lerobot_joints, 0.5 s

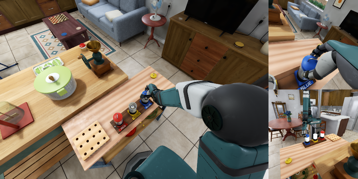R joints -60 29 124 -16 29, 301 475 140, -17 27 -95, 79 61 3, 50, tips 15 14 125, 24 79 126, 6 79 125. Torso joints 726. Base. Head 50 57. Camera -15 226 805, 35 42 -84, 77 -64 0
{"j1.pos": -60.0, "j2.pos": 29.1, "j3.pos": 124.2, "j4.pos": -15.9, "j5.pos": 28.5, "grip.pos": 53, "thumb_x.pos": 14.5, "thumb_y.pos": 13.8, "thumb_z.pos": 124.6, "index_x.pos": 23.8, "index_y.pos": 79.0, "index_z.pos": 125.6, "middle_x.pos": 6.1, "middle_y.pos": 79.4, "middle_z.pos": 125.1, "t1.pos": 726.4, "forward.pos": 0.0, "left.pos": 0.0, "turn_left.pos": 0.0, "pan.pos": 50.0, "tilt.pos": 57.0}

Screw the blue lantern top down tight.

{"j1.pos": -59.1, "j2.pos": 31.8, "j3.pos": 131.1, "j4.pos": -34.9, "j5.pos": 51.4, "grip.pos": 63, "thumb_x.pos": 14.4, "thumb_y.pos": 7.8, "thumb_z.pos": 124.6, "index_x.pos": 24.0, "index_y.pos": 84.1, "index_z.pos": 125.7, "middle_x.pos": 6.3, "middle_y.pos": 85.1, "middle_z.pos": 125.2, "t1.pos": 726.4, "forward.pos": -0.2, "left.pos": 0.0, "turn_left.pos": 0.0, "pan.pos": 49.9, "tilt.pos": 57.0}
